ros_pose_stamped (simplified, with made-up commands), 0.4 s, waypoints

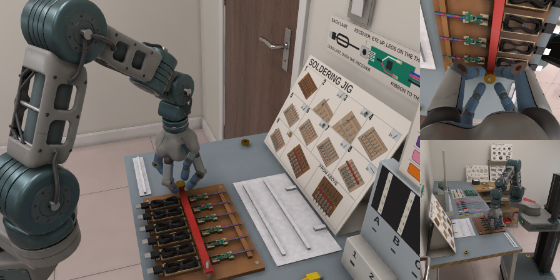R 424 163 856, 0 0 -100, -89 45 0, 34, tips 0 -26 157, 26 0 157, 0 27 158, -27 0 157. Base. Camera 454 -601 1459, 5 84 -53, 100 -7 -2
pose: {position: {x: 0.4240, y: 0.1627, z: 0.8561}, orientation: {x: -0.526, y: 0.850, z: 0.002, w: 0.001}}
gripper: {position: 0.0341}
thumb: {thumb_x: 0.0000, thumb_y: -0.0265, thumb_z: 0.1572}
index: {index_x: 0.0263, index_y: 0.0000, index_z: 0.1571}
middle: {middle_x: 0.0000, middle_y: 0.0266, middle_z: 0.1575}
ring: {ring_x: -0.0268, ring_y: 0.0000, ring_z: 0.1571}
base: {forward: 0.0000, left: 0.0000, turn_left: 0.000}

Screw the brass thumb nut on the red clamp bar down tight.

pose: {position: {x: 0.4242, y: 0.1625, z: 0.8565}, orientation: {x: -0.725, y: 0.689, z: 0.000, w: 0.003}}
gripper: {position: 0.0346}
thumb: {thumb_x: 0.0000, thumb_y: -0.0266, thumb_z: 0.1569}
index: {index_x: 0.0265, index_y: 0.0000, index_z: 0.1569}
middle: {middle_x: 0.0000, middle_y: 0.0267, middle_z: 0.1573}
ring: {ring_x: -0.0269, ring_y: 0.0000, ring_z: 0.1571}
base: {forward: 0.0001, left: 0.0000, turn_left: 0.000}
